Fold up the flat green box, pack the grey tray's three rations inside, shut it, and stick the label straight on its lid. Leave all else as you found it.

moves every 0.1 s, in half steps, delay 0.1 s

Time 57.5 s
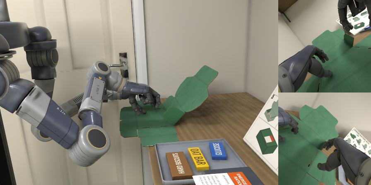C515 R503581496530595508592469524060t515509625i523584625m506584625r490540566l479539560e461579416 L506591537568572490428569509041t517496626i524440626m506441625r490460566l479461560e394601505

R524496540500464500500 L505470580501484527500t499475500
R524496540500464500500 L507470583502482530500t499472499
R526496540502462501500 L506470585502480532500t500479498e533468646
R526496540502462499500 L506472578501482527500t500490498e536460626
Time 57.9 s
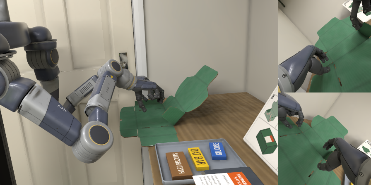C515 R509580506526595515582470549060t515509625i523584625m506584625r490540566l479539560e463575415 L507585556552586499414552500017t515473626i524440626m506441625r490460566l479461560e398601534

R525496538502464499500 L504482547502488517500t500496499e524472571
R525496538502464501500 L500492515
R525496538502464501500
R524496535501466498500
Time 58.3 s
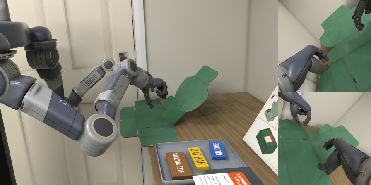C515 R514580515521595522565470569060t515509625i523584625m506584625r490540566l479539560e467570415 L507582565542591503409542494011t515467624i524440626m506441625r490460566l479461560e403595552

R515496523501480498500
R504498507502494501500
hold
hold
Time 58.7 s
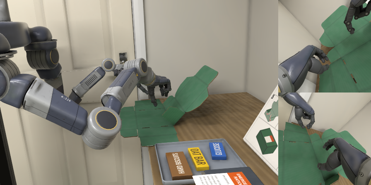C515 R517579520518595525556469577060t515509625i523584625m506584625r490540566l479539560e470566417 L507583565542591503410542494011t515467624i524440626m506441625r490460566l479461560e403595552

hold
hold
R497498497
R495498495
hold
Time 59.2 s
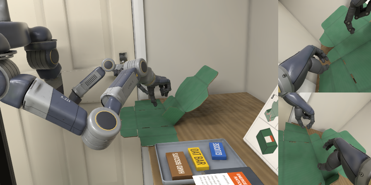C515 R517579519518595525556469577060t515509625i523584625m506584625r490540566l479539560e470567417 L507583565542591503410542494011t515467624i524440626m506441625r490460566l479461560e403595551

hold
hold
B499499500
B492496500
B480490499
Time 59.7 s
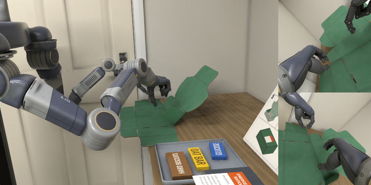C515 R517579519518595525556469577060t515509625i523584625m506584625r490540566l479539560e469567416 L507583565542591503410542494011t515467624i524440626m506441625r490460566l479461560e403595551

B471486498
B473487498
B485493499
hold
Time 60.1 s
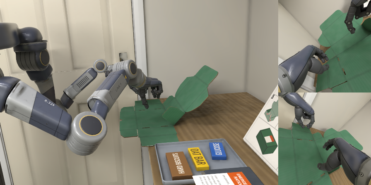C515 R506578512519595525557469576060t515509625i523584625m506584625r490540566l479539560e459567410 L497582558543590503410543494011t515466624i524440626m506441625r490460566l479461560e393595545

hold
hold
hold
hold
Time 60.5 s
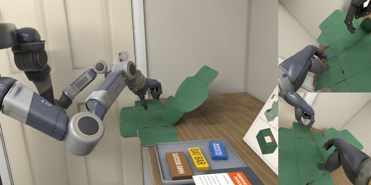C515 R508580513518595524557470576060t515509625i523584625m506584625r490540566l479539560e459567410 L498584559542591503409542494011t515466624i524440626m506441625r490460566l479461560e393595545

hold
hold
hold
hold
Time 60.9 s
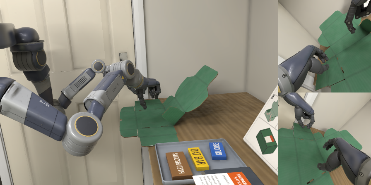C515 R506579512518595525557469576060t515509625i523584625m506584625r490540566l479539560e459567410 L497582558542591503410542494011t515466624i524440626m506441625r490460566l479461560e392595545

R507508512500484500500t500502500i500498500m500497500 L529506529499500512500t500502500i500497500m500497500
R516518525500470500500t500510500i500489500m500489500 L560512560499500525500t500511500i500489500m500488500
R525524532500466500500t500511500i500488500m500488500 L572516569498500529500t500519500i500481500m500481500
R525524532500466500500t500511500i500488500m500489500 L570518563498498524500t500521500i500479500m500479500
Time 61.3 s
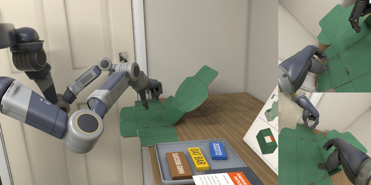C515 R509582516514595527545470584047t515515625i523577626m506577626r490540566l479539560e460564413 L505585567531595502405531494025t515473625i524433626m506433625r490460566l479461560e403585559

R521520529502466499500t500504500i500495500 L563520550499498520500
R518520526502466499500t500503500i500497500 L557524536500500515500
R515528521502472499500t500502499m500498499 L551532520500500508500
R510536515501480498500t500509498i500495499m500496498r500500498l500500498 L546536506
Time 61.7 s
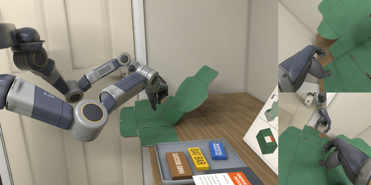C515 R513587522508595530525470592033t515522625i523570625m506569626r490540566l479539560e461561420 L517590577517598501402517493059t515490625i524416626m506416625r490460566l479461560e413577565

R502544507t500503500i500498500m500499500r499500500l500500499 L539536494502500501500
R498542499t500506499i500497499m500498499r500500499l500500499 L531530484
R497536497t500497501i500502500m500502501r500500501l500500501 L518518465e512500493
R499528498 L505502452
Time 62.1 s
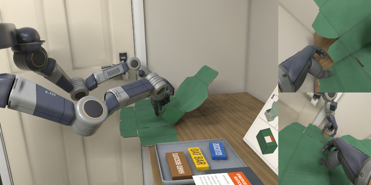C515 R515596525505595530517469594024t515528624i523566625m506567625r490540565l479539559e459561426 L526598577515599501401515493060t515491624i524416626m506415625r490460566l479461560e419575563

R499526498 L484490458
R497536497t499496501 L469476475
R496536499t498494501 L459468489
Rt497492502 L458470487
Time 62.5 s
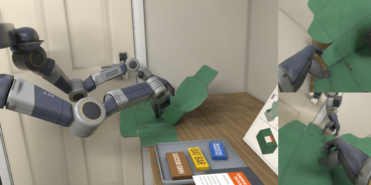C515 R515598524506595531517468593023t517530623i523568625m506568625r490540566l478539560e459562427 L524595569516599502402516493061t515491624i524415625m506415625r490460566l479461560e418576562

Rt497490503 L460476479499502502500i500501500
Rt497489503 L461484469499504502500
Rt496488503 L465490459498504499500
Rt496487503 L473494455496504501500i500502500
